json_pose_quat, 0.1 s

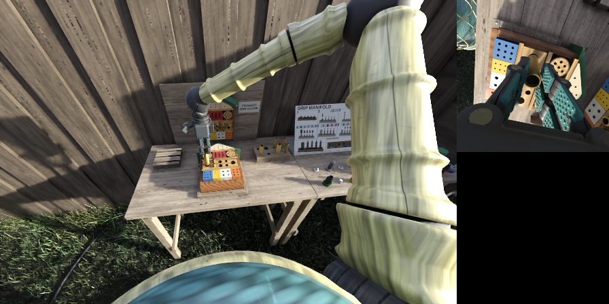R 677 -62 207, 0 0 -100, 99 -15 0, 21. Base. Camera 131 -23 669, 72 -20 -67, -27 -96 0
{"arm": {"position": [0.677, -0.062, 0.207], "rotation": [0.001, 0.759, 0.651, -0.001], "gripper": 0.021}, "base": [0.000, 0.000, 0.000]}

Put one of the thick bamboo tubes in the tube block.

{"arm": {"position": [0.676, -0.062, 0.202], "gripper": 0.000}}
